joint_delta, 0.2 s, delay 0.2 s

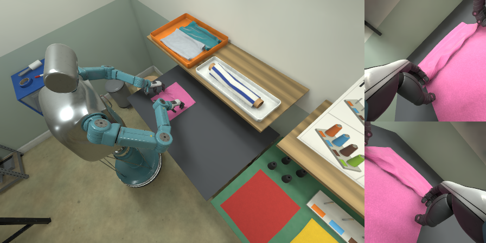R joints 58 36 -80 104 16 -70 77, 521 -135 27, 8 0 -100, 100 -1 8, 35, tips 15 22 125, 21 72 125, 4 72 125. L joints 51 28 -72 102 12 -75 70, 516 98 27, 7 0 -100, -100 1 -7, 35, tips 15 -22 125, 21 -72 125, 4 -72 125. Torso joints 303. Base. Camera 230 -808 1073, 21 47 -86, 79 -60 -13

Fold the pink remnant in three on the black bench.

R504519509571514444504509t500496500i500504500m500504500 L504514503569507444509510t500505500i500496500m500496500
